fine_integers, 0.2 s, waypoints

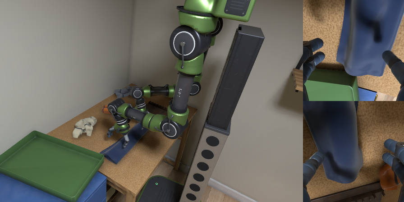R 363 -41 87, 24 -3 -97, 96 -13 24, 92, tips 0 -55 146, 12 55 147, -12 54 147. L 388 159 87, 24 -4 -97, -96 13 -24, 92, tips 0 55 146, 12 -54 147, -12 -53 147. Base. Camera -36 956 939, 25 -81 -52, -92 -37 13
36270,-4061,8732,22214,19402,2413,9163,0,-5463,14569,1151,5464,14700,-1152,5356,14675,38783,15883,8742,-19489,22404,-2816,9161,0,5511,14565,1152,-5383,14654,-1151,-5338,14655,0,0,0

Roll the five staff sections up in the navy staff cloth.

36953,-4176,8883,22217,19403,2412,7171,0,-4363,14569,1151,4364,14700,-1151,4156,14675,39543,15952,8886,-19488,22397,-2823,7034,0,4311,14565,1151,-4183,14654,-1152,-4137,14655,-8,3,0
